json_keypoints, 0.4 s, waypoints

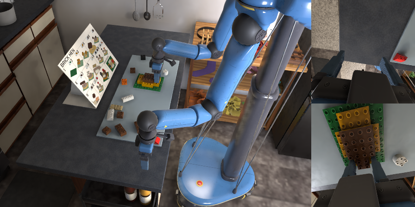R 439 -86 963, 0 0 -100, -3 -100 0, 41. L 379 469 998, 0 0 -100, 0 -100 0, 94. Base. Camera 251 1058 1910, 12 -70 -71, -98 -19 2
{"right": {"points": [438.5, -86.2, 1083.0, 439.6, -55.6, 963.0, 437.8, -117.0, 963.0]}, "left": {"points": [379.1, 469.4, 1118.2, 379.3, 412.4, 998.3, 379.3, 526.4, 998.2]}, "base": [0.0, 0.0, 0.000]}

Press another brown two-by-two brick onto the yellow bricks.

{"right": {"points": [441.7, -87.5, 1102.8, 442.4, -54.4, 982.7, 441.0, -120.8, 982.8]}, "left": {"points": [379.4, 469.4, 1118.2, 379.6, 412.4, 998.2, 379.6, 526.4, 998.2]}, "base": [-0.1, 0.0, 0.000]}
